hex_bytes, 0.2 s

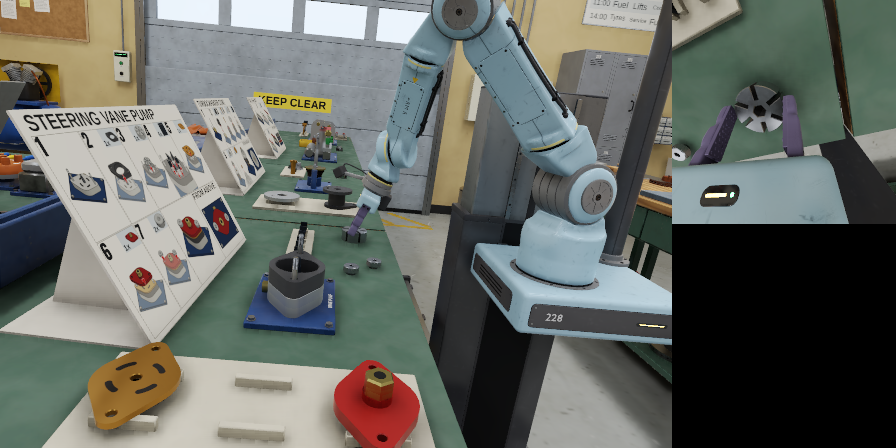R 73 280 996, -37 93 5, 14 0 99, 56. Camera 312, 3 28 96, 100 -9 0

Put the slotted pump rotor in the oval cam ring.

84C7B876D8008008005AE
